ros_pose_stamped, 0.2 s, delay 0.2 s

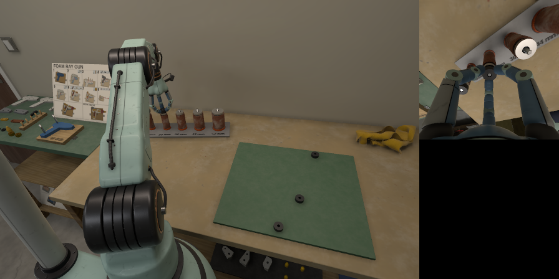R 610 284 123, 1 0 -100, -79 -61 -1, 21, tips 0 -17 147, 16 9 146, -17 9 146. Base. Camera -204 -253 664, 73 29 -62, 30 -95 -9
pose: {position: {x: 0.6100, y: 0.2836, z: 0.1226}, orientation: {x: -0.898, y: 0.441, z: -0.006, w: 0.001}}
gripper: {position: 0.0206}
thumb: {thumb_x: 0.0000, thumb_y: -0.0169, thumb_z: 0.1468}
index: {index_x: 0.0156, index_y: 0.0093, index_z: 0.1461}
middle: {middle_x: -0.0174, middle_y: 0.0094, middle_z: 0.1464}
base: {forward: 0.0000, left: 0.0000, turn_left: 0.000}

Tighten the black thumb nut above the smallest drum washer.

pose: {position: {x: 0.6093, y: 0.2831, z: 0.1229}, orientation: {x: -0.963, y: 0.270, z: -0.004, w: -0.002}}
gripper: {position: 0.0327}
thumb: {thumb_x: 0.0000, thumb_y: -0.0255, thumb_z: 0.1467}
index: {index_x: 0.0228, index_y: 0.0130, index_z: 0.1464}
middle: {middle_x: -0.0242, middle_y: 0.0135, middle_z: 0.1467}
base: {forward: -0.0001, left: -0.0002, turn_left: 0.000}
